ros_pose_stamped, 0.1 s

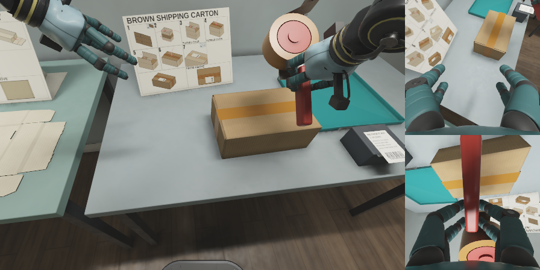R 490 -221 292, 57 -1 -82, -1 100 -1, 15, tips 19 -16 131, 19 15 130, -19 15 131, -19 -16 130. L 524 188 331, 35 -58 -74, -86 -51 0, 94, tips 19 55 131, 19 -55 131, -19 -55 131, -19 54 132. Base. Head 0 52. Camera 128 5 550, 62 0 -79, 0 -100 0
right_pose: {position: {x: 0.4898, y: -0.2206, z: 0.2919}, orientation: {x: -0.004, y: 0.954, z: -0.004, w: 0.299}}
right_gripper: {position: 0.0146}
right_thumb: {thumb_x: 0.0186, thumb_y: -0.0161, thumb_z: 0.1307}
right_index: {index_x: 0.0186, index_y: 0.0146, index_z: 0.1301}
right_middle: {middle_x: -0.0186, middle_y: 0.0145, middle_z: 0.1305}
right_ring: {ring_x: -0.0186, ring_y: -0.0165, ring_z: 0.1305}
left_pose: {position: {x: 0.5241, y: 0.1882, z: 0.3307}, orientation: {x: 0.812, y: -0.460, z: 0.313, w: 0.177}}
left_gripper: {position: 0.0941}
left_thumb: {thumb_x: 0.0185, thumb_y: 0.0548, thumb_z: 0.1309}
left_index: {index_x: 0.0186, index_y: -0.0555, index_z: 0.1308}
left_middle: {middle_x: -0.0186, middle_y: -0.0554, middle_z: 0.1309}
left_ring: {ring_x: -0.0186, ring_y: 0.0544, ring_z: 0.1315}
base: {forward: 0.0000, left: 0.0000, turn_left: 0.000}
head: {pan: -0.002, tilt: 0.902}

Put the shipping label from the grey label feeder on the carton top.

right_pose: {position: {x: 0.4900, y: -0.2234, z: 0.2922}, orientation: {x: -0.003, y: 0.953, z: -0.001, w: 0.302}}
right_gripper: {position: 0.0002}
right_thumb: {thumb_x: 0.0185, thumb_y: 0.0135, thumb_z: 0.1142}
right_index: {index_x: 0.0186, index_y: -0.0276, index_z: 0.0980}
right_middle: {middle_x: -0.0186, middle_y: -0.0260, middle_z: 0.1012}
right_ring: {ring_x: -0.0186, ring_y: 0.0281, ring_z: 0.0938}
left_pose: {position: {x: 0.5244, y: 0.1851, z: 0.3311}, orientation: {x: 0.812, y: -0.460, z: 0.313, w: 0.176}}
left_thumb: {thumb_x: 0.0185, thumb_y: 0.0556, thumb_z: 0.1309}
left_index: {index_x: 0.0186, index_y: -0.0556, index_z: 0.1308}
left_middle: {middle_x: -0.0186, middle_y: -0.0547, middle_z: 0.1305}
left_ring: {ring_x: -0.0186, ring_y: 0.0546, ring_z: 0.1315}
base: {forward: 0.0087, left: -0.0262, turn_left: 0.007}
